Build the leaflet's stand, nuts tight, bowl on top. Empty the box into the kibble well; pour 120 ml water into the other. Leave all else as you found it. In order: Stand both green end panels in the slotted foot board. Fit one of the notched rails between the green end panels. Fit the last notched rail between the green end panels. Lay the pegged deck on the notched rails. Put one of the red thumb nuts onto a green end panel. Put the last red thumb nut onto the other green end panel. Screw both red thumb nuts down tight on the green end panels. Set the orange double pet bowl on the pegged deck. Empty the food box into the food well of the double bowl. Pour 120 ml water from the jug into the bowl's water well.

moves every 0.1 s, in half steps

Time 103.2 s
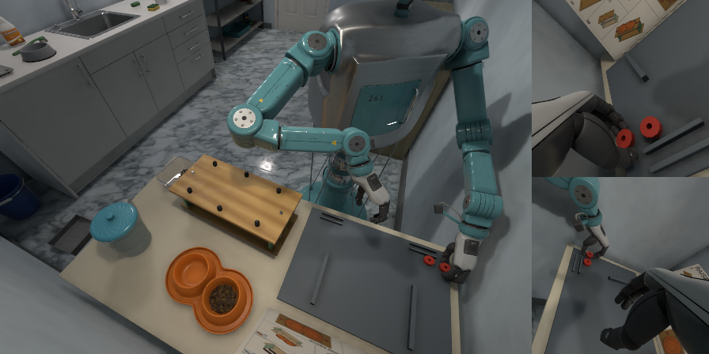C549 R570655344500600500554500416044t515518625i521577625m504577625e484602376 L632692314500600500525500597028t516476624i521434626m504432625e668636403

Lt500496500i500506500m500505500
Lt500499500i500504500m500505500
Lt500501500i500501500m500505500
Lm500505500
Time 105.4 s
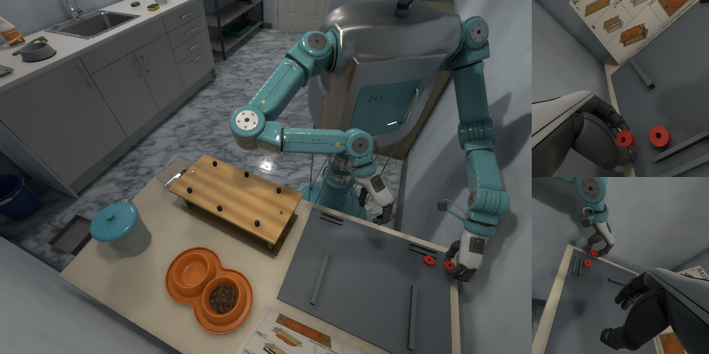C549 R573655342500600500555500416044t515518625i521577625m504577625e486603375 L631684312500600500524500597022t515475624i521438625m504438625e668635401

R533510485500492500500 L479410474500486500500
R539516482500490500500 L475408468500478500500
R541520482500488500500 L471408465500472500500
R541522482498486500500 L467410465500470500500
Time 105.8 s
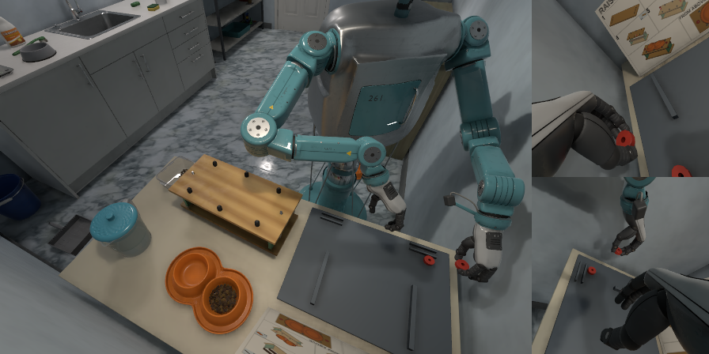C549 R581659339500600500561500421044t515518625i521577625m504577625e493605371 L625664305500600500507500600021t515474624i522438625m504438625e663629394

R542522480498484498500 L467410465500470500500
R548524479500484498500 L464412463500472500500e461434451
R556526475500482500500 L466416463500474500500e471420448
R569530467500480500500 L473434466498480500500e476424458
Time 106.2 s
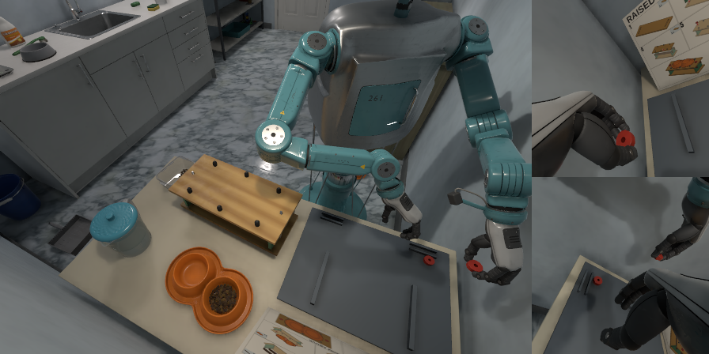C549 R592664334500600500571500430044t515518625i521577625m504577625e502608367 L618646297500600500487500599021t515474624i522438625m504438625e654615383

R581534462500478500500 L475456472498488500500e477438472
R585536462498476500500 L480472478e482450480
R585536462498476498500 L484480481e484460483
R583538462500480498500 L488486483e485468487
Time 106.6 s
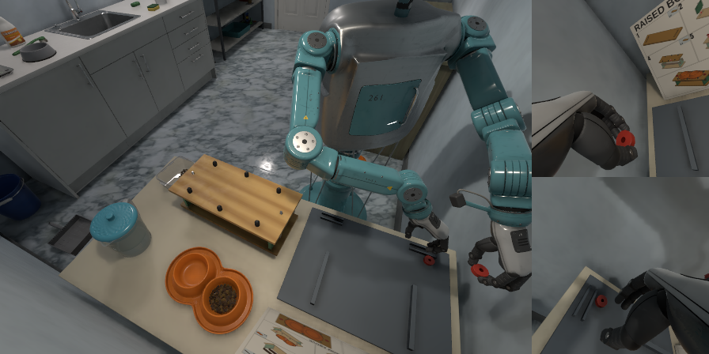C549 R611672326500600500582500443044t515518625i521577625m504577625e520609362 L614640293500600500483500599021t515474624i522438625m504438625e650603378

R577538465500484500500 L489488487e487474491
R562536472498490500500 L493494493e493482493
R542528480 L498496496e500490496
R521518490
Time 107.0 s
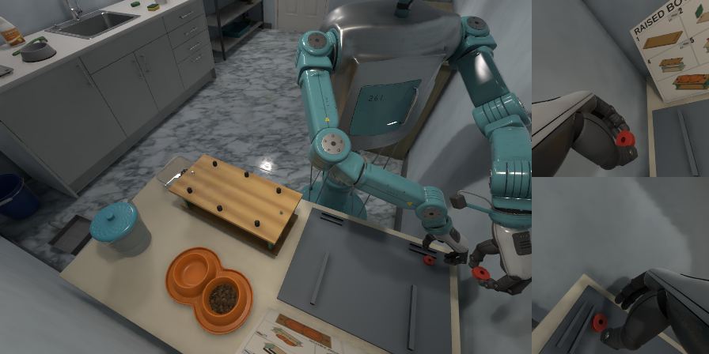C549 R622679320500600500585500448044t515518625i521577625m504577625e538611362 L613638291500600500483500599021t515474624i522438625m504438625e648599377

hold
hold
hold
R500518498t500501500i500499500m500499500
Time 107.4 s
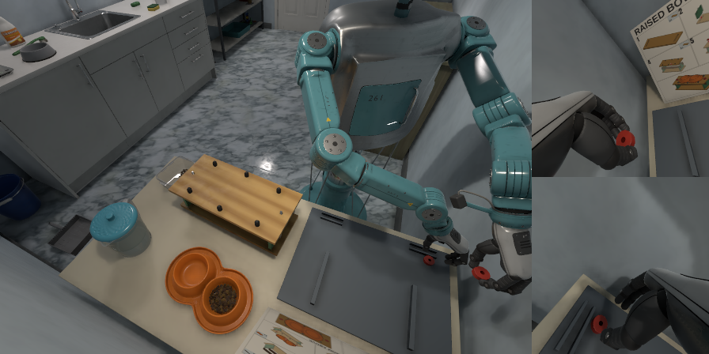C549 R623679320500600500585500448044t515518625i521576625m504577625e539612362 L613638291500600500483500599021t515474624i522438625m504438625e649599377

R500536498
R500544500
R500544500
R500538500
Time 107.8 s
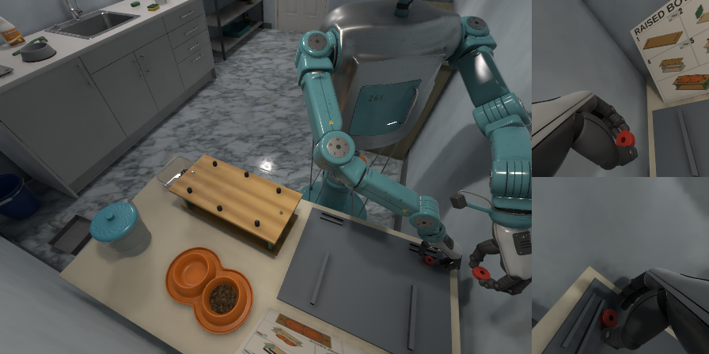C549 R623689320500600500585500448042t515518625i521576625m504576625e542616365 L613639291500600500483500599021t515474624i522438625m504438625e649599377

R500530500
R500518498500500500500
hold
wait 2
Rt500505500i500495500m500495500
